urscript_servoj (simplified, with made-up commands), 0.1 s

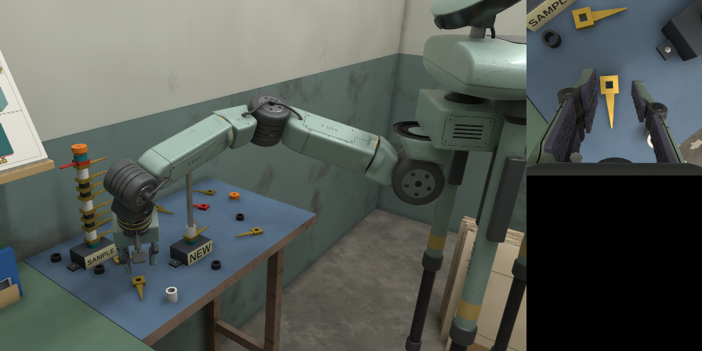R joints 7 108 -107 73 -87 97 -52, 813 188 68, 16 -41 -90, -92 -39 1, 39. Torso joints 591. Base. Camera 481 966 608, 9 -92 -39, -99 -11 3
servoj([0.1213, 1.8936, -1.8615, 1.2664, -1.5187, 1.6980, -0.9034])
rq_move(173)
set_torso([0.591])
set_base([0.000, 0.000, 0.0000])

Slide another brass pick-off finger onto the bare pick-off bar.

servoj([0.1433, 1.8741, -1.8417, 1.2935, -1.5645, 1.6731, -0.9405])
set_base([0.000, 0.000, -0.0001])
